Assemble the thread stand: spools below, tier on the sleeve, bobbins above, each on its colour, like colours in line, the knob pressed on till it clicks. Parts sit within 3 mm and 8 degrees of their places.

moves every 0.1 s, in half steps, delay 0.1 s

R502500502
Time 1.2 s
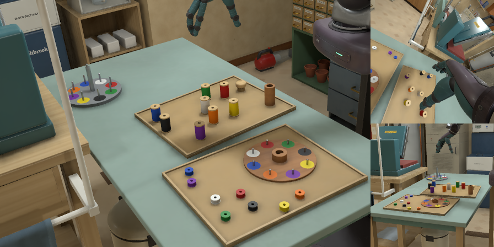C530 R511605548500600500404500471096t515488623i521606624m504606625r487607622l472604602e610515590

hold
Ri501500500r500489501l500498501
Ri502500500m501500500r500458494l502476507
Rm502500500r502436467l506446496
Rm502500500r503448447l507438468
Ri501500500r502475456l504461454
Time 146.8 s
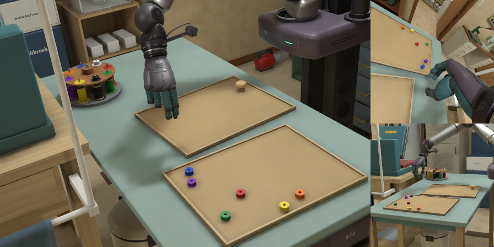C530 R479647515500600500518500402029t515525624i524569625m506569625r490541566l479539560e503556615

R595498380500474500500
R595498380499474502500
R594500382497472501500
R592508381498472499500e518554396
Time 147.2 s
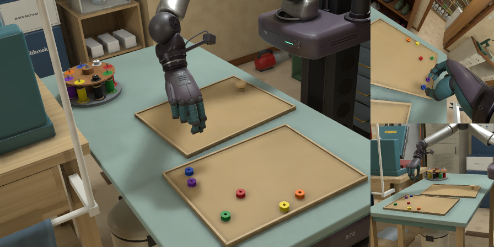C530 R496647493500600500534500406029t515525624i524569625m506569625r490541566l479539560e506562594

R589520384498472499500e522566393
R583546395500476500500
R573570408500480500500
R556590431500486500500
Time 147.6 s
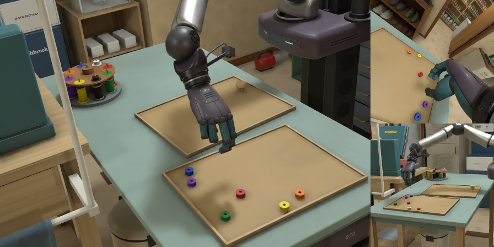C530 R508650476500600500547500412029t515525624i524569625m506569625r490541566l479539560e509569581

R536596456
R519586477
R510566491497500501500
R505540498
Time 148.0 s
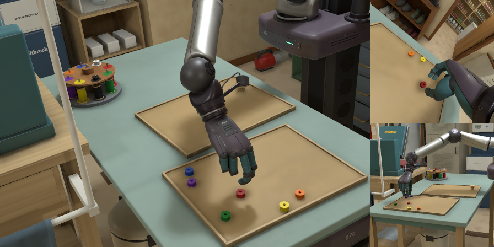C530 R515664467501600501552500415029t515525624i524569625m506569625r490541566l479539560e512582570

hold
hold
hold
hold
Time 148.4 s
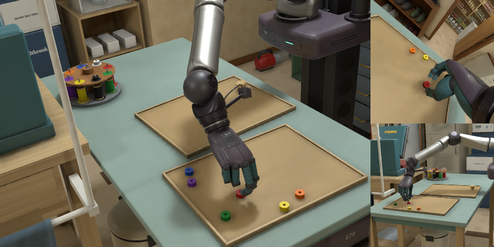C530 R516670466500600500552500415029t515525624i524569625m506569625r490541566l479539560e512585569

hold
hold
R499496504
R498496506
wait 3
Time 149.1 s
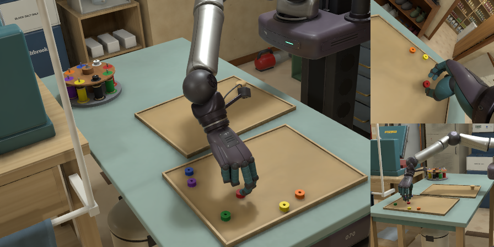C530 R516669467500600500552500415029t515525624i524569625m506569625r490541566l479539560e511585570

hold
R501508503
R501518503
R501526503
R501524503t500505500i500496500m500496500
